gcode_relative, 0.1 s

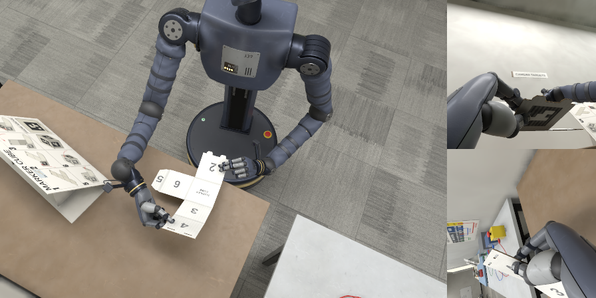R 667 -83 196, 14 97 20, 77 2 -64, 0, tips 16 41 124, 19 52 125, 6 44 64, -10 41 57, -22 41 52. L 409 20 59, 48 -88 2, -12 -9 -99, 0, tips 15 -40 123, 24 -50 125, 7 -51 125, -10 -43 55, -22 -42 50. Base. Camera 831 82 1196, -40 -6 -91, -24 97 4

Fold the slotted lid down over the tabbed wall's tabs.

T1 G91 G1 X-7.1 Y1.0 Z4.4 A-0.6 B-3.9 C0.6 S0.0
T1 M100 (little) -0.4 1.0 -0.9
T2 G91 G1 X1.3 Y-0.5 Z2.0 A0.7 B3.8 C0.0 S0.0
